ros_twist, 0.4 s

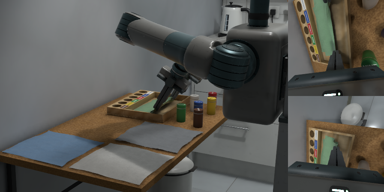R 508 -405 807, 50 2 -87, -87 -3 -50, 2. L 501 -214 806, 49 2 -87, -87 -3 -49, 2. Base. Camera -316 1546 1365, 43 -86 -26, -89 -45 1

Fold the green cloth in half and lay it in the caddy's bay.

right_twist: {linear: {x: -0.014, y: 0.001, z: -0.025}, angular: {x: 0.00, y: 0.00, z: 0.00}}
right_gripper: {position: 0.000}
left_twist: {linear: {x: -0.013, y: 0.000, z: -0.026}, angular: {x: 0.00, y: 0.00, z: 0.00}}
left_gripper: {position: 0.000}
cmd_vel: {linear: {x: 0.000, y: 0.000}, angular: {z: 0.000}}
